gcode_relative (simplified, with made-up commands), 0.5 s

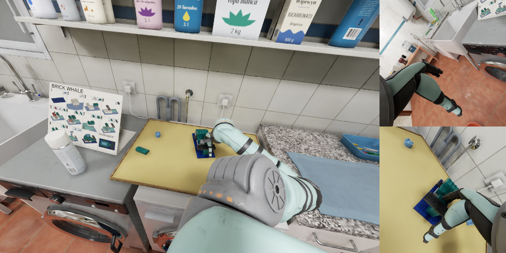R 149 -570 932, -3 6 -100, 51 -86 -6, 81, tips 13 -11 103, 20 89 104, 6 89 106. L 541 148 1095, 0 0 -100, -100 0 0, 81, tips 13 10 103, 18 -89 104, 3 -90 105. Base. Head -66 36. Camera 68 -81 1432, 28 -74 -61, -91 -41 7

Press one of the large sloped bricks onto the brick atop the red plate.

T1 G91 G1 X83.3 Y31.4 Z7.5 A-0.7 B-0.6 C16.3 S80.6
T1 M100 (index) -0.2 -1.3 -0.2
T1 M100 (middle) -0.3 -1.0 -0.3
